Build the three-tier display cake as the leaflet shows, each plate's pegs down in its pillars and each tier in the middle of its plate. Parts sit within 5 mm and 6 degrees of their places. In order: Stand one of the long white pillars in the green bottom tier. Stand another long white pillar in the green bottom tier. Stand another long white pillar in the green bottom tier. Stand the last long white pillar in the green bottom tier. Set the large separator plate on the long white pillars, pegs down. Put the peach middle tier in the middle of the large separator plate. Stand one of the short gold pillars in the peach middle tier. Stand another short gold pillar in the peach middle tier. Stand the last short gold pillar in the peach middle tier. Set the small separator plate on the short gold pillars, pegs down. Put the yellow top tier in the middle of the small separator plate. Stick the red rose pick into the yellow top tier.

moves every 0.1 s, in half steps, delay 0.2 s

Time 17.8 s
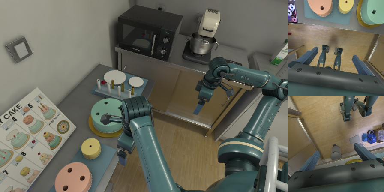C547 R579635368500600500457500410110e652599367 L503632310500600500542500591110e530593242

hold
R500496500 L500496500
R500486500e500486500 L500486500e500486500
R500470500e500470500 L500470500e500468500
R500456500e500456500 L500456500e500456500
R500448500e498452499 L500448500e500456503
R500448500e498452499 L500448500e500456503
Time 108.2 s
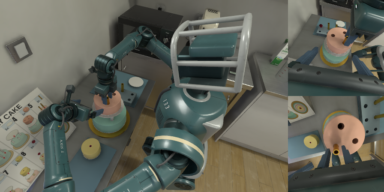C547 R471645377500600500540500592040e510591442 L454643362529564572593500463110e471621256

R509488593
R511504607
R511506610
R513506608
R511508607
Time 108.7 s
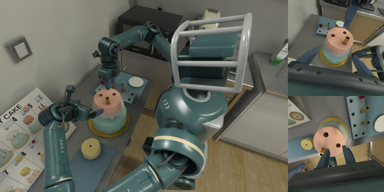C547 R473638395499600499540501592040e519591454 L454643362529564572593500463110e471621256

R513522604
R516538596500500497500
R519560583
R518576570
R521586560
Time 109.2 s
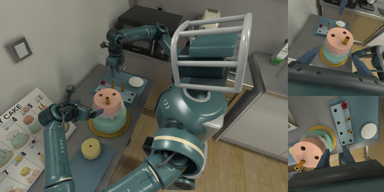C547 R476643423500600499540501592040e533598470 L454643362529564572593500463110e471621256

R521588555e544534527
R519588551
R519582546
R514568532
R507548518
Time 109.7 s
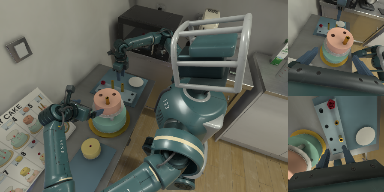C547 R482667440500600499540501592040e547611479 L454643362529564572593500463110e471622256

R501526506
hold
hold
hold
hold
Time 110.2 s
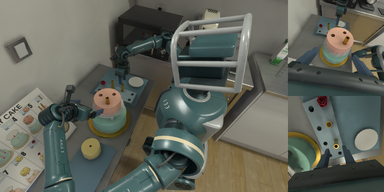C547 R483675443500600499540501592040e548613480 L454643362529564572593500463110e471622256

hold
R500514500500500500497
R500530500500500500491
R502546501
R500552500499500502497
R500546500
R500534500500500500500
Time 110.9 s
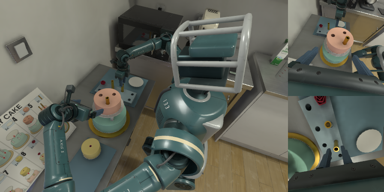C547 R483682443500600499540501592028e548615480 L454643362529564572593500463110e471622256

R500518500
hold
R500500500
R500500500500500500472
hold
hold
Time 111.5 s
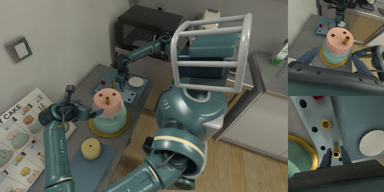C547 R483688443500600499540501592028e547618480 L454643362529564572593500463110e471622256

hold
hold
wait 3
R500480500
R500458500
R500430500
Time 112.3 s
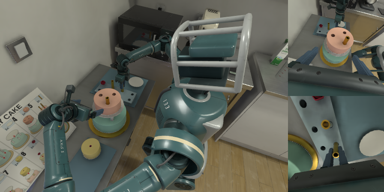C547 R483688443500600499540501592016e547618480 L454643362529564572593500463110e471622256

R500412497e506462499
R495398486
R487398473
R483400463
R480402456
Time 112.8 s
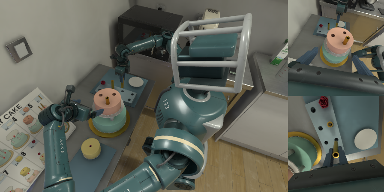C547 R482667441499600499540501592016e546609479 L454643362529564572593500463110e471622256

R480402453
R479404450
R476410445500502500500e458448462
R473418438
R467442424
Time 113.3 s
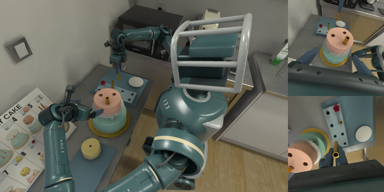C547 R477641430500600499540501592016e536598471 L454643362529564572593500463110e471622256

R460468409
R455490403
R454498400
R458504402
R462506410500500503500
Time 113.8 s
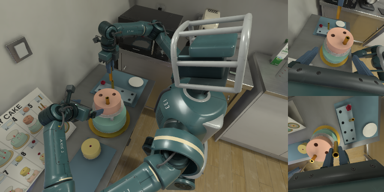C547 R467631408501600499540501591016e520590455 L454643362529564572593500463110e471622256

R470514433
R482522460
R492518484
hold
hold
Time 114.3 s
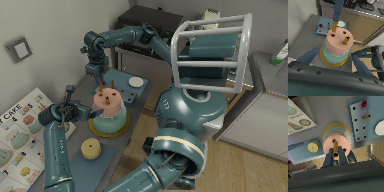C547 R460634390500600499540501591016e511591443 L454643362529564572593500463110e471622256

hold
hold
R500500500
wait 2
R501502498
R500506497
R498510496
R500510497
R501510498
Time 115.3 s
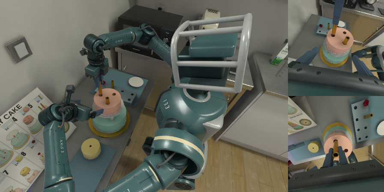C547 R460635389499600499540501591016e511591443 L454643362529564572593500463110e471622256

R500510500
R500510500
R500510500
R500510500
R500510500
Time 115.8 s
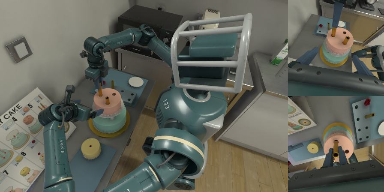C547 R460637389500600499540501591016e511592443 L454643362529564572593500463110e471622256

R500500500
hold
hold
hold
hold
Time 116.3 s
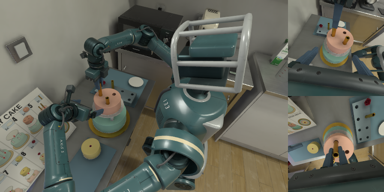C547 R460638389499600499540501591016e511592443 L454643362529564572593500463110e471622256

hold
R500498500
hold
R500496500
R498496499
hold
R500502500
R500506500
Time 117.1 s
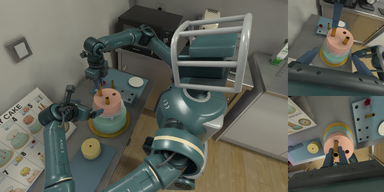C547 R459637389500600499540501591016e510592443 L454643362529564572593500463110e471622256

R500510500
R500510500
R500500500
hold
hold
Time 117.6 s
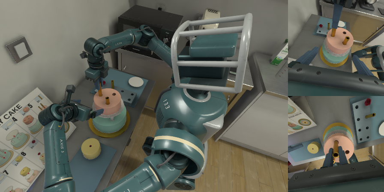C547 R459638389499600499540501591016e510592443 L454643362529564572593500463110e471622256

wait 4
R500498500
R500496500
R502496501
R503498502
R502502501
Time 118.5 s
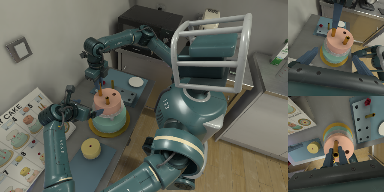C547 R459638389500600499540501591016e510592443 L454643362529564572593500463110e471622256

R499506502
R500508500
R500510500
R500510500
R500508500
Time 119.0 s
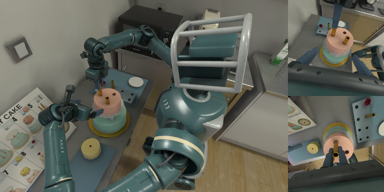C547 R460638389500600499540501591016e511592444 L454643362529564572593500463110e471622256

R500504500
hold
hold
R502512501
R502524501
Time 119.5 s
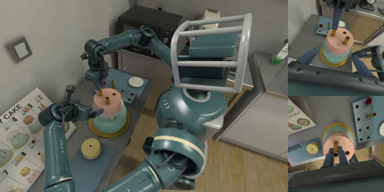C547 R460640389499600499540501591016e510593444 L454643362529564572593500463110e471622256

R500536500
R498540499
R500536500
R500528500500498500514
R500516500
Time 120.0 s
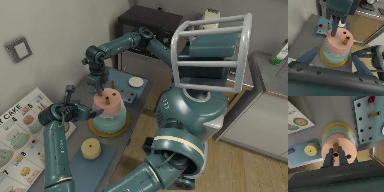C547 R460648389500600499541501591016e510597445 L454643362529564572593500463110e471622256

hold
hold
hold
hold
hold
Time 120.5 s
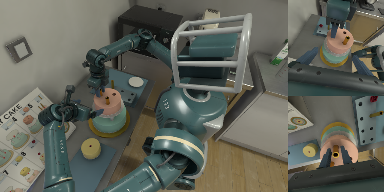C547 R460650389500600499540501592030e509598445 L454643362529564572593500463110e471622256

R500478500500502500504
R502458504500502500510
R509440519
R517440542
R526462573
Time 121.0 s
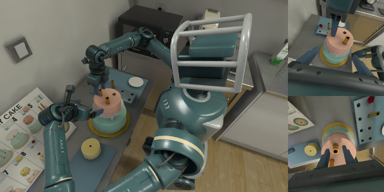C547 R460643391500600499541501591040e511595446 L454643362529564572593500463110e471622256

R534490596
R538506607
R537510606
R529526603
R518542600500500497500
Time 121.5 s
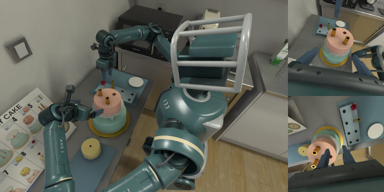C547 R468639412499600499540501591040e521595459 L454643362529564572593500463110e471622256

R504564590
R491578580501498498500e527536527
R484586570e514536518
R482586569e509538514
R482586566e511536513
